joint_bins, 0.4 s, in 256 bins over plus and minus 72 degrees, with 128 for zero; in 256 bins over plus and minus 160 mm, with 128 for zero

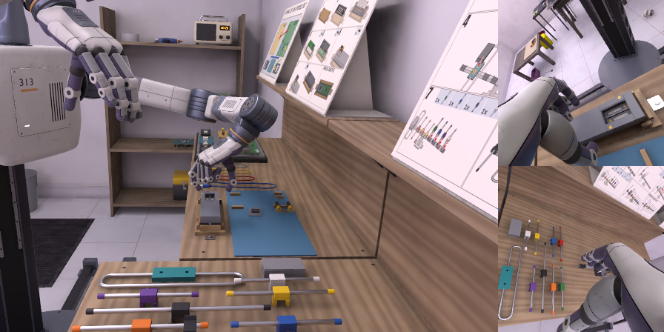R joints 99 55 -62 106 -104 98 -134, 542 -266 1114, 0 0 -100, 100 0 0, 96, tips 15 -12 123, 21 106 124, 4 106 125, -13 107 122, -28 104 102. L joints 76 29 -72 73 112 -104 -98, 526 133 861, 0 0 -100, 82 57 0, 41, tips 15 -7 120, 15 -83 117, 6 -43 74, -10 -40 66, -21 -39 59. Torso joints 594. Base. Camera 960 -731 1210, -35 89 -28, 92 38 5

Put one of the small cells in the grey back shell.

128 128 128 128 128 128 128 255 128 128 128 128 128 128 128 128 128 128 128 128 128 128 128 125 145 132 141 126 158 165 40 130 116 121 130 139 126 128 128 128 128 128 128 128 128 128 127 128 128 128
